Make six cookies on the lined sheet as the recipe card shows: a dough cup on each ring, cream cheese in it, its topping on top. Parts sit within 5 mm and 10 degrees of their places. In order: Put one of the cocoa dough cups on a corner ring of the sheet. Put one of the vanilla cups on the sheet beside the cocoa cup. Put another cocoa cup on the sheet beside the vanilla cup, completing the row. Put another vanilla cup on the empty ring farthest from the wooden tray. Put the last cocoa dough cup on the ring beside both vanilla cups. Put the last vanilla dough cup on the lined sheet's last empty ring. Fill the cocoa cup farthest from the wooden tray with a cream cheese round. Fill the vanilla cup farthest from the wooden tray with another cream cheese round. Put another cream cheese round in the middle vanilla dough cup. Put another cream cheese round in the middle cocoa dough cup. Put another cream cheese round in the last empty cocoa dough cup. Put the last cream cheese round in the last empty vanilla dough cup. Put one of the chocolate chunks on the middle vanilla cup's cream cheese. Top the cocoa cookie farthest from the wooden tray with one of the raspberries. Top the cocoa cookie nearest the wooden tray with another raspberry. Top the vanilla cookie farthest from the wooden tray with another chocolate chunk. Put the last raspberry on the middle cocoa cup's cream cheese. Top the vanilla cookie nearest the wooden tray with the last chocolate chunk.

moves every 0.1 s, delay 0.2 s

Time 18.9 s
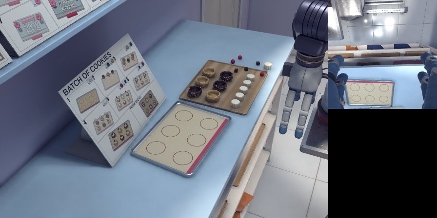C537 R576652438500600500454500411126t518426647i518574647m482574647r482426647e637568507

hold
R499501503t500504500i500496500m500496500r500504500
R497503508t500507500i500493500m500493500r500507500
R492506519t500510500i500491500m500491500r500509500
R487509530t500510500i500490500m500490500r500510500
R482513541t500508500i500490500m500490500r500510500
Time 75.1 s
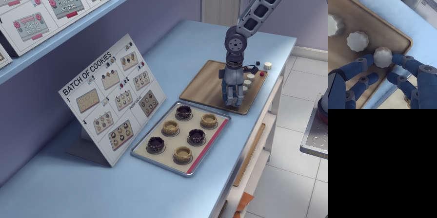C537 R553711542500600500512500401027t518480647i518523647m482515645r482486646e611574530

R471463479
R461474472
R456485469
R453494466
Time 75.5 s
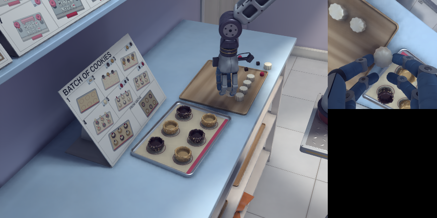C537 R542696534500600501512501401027t518480647i518523647m482515645r482486645e614573526

R453498466
R453500466
R453500466
R452500466
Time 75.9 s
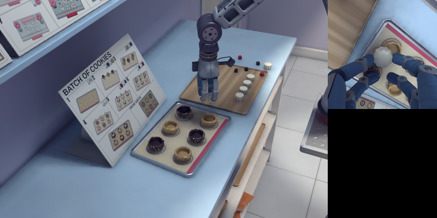C537 R523695521500600501512501401027t518480647i518523647m482515645r482486645e601578522

R452500466
R453501466
R453502466
R453503466
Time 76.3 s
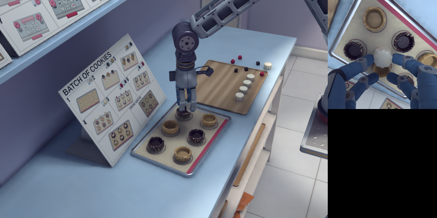C537 R504695507500600501512501401027t518480647i518523647m482515645r482486645e587587516

R453504466
R456506469
R462509473
R474510481
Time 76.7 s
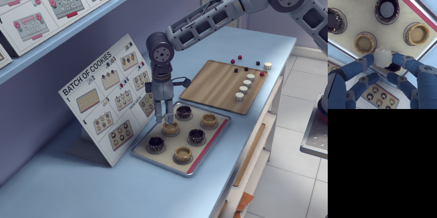C537 R485697493500600501512501401027t518480647i518523647m482515645r482486645e573601509

R485511489
R494507496
hold
hold
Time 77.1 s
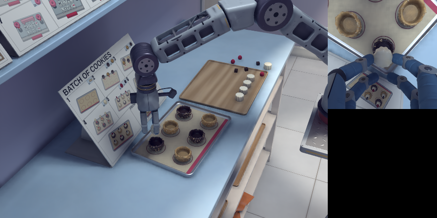C537 R478700488500600501512501401027t518480647i518523647m482515645r482486645e566609506

hold
R499508500
R499516500
R499524500
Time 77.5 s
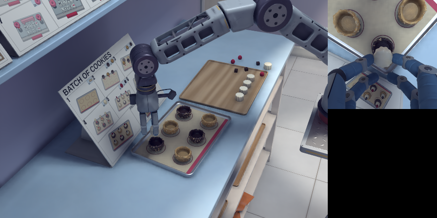C537 R478701488500600500512500401027t518480647i518523647m482515645r482486645e566609506

R500524500t500503499i500496499
R500521500t500501500i500498500
R500514500t500499500i500501500
R500506500m500501500r500499500
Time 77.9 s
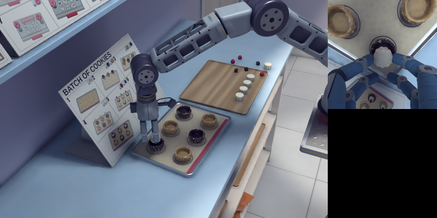C537 R477711488500600500512500401028t518480647i518523647m482515645r482486645e564613505

R500503500t500499500i500501500m500502500r500498500
Rt500499500i500501500r500498500
Rt500497500i500503500m500504500r500496500
Rt500495500i500505500m500508501r500492501
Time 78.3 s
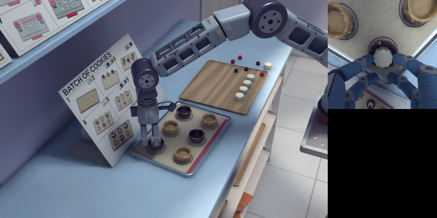C537 R478712488500600500512500401031t518478647i518525647m482516645r482484646e564613505

R500499500m500508501r500491501
R500494500i500502499m500506501
R501487501i500499499r500496500
R504475504i500498499m500502500r500498500
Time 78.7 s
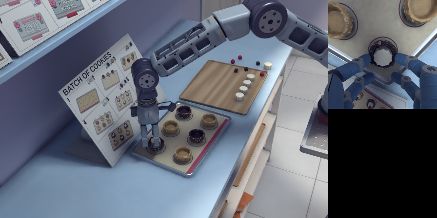C537 R478712488500600500512500401040t518473647i518529647m482524646r482476646e564613505

R511467509i500498500
R523468519m500501500
R534476527
R541486533
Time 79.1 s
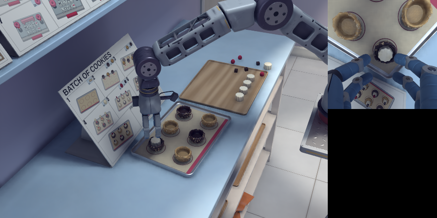C537 R482700491500600500512500401038t518473647i518527647m482526646r482474646e570605508

R544493535
R545498536
R545499536
R544500535
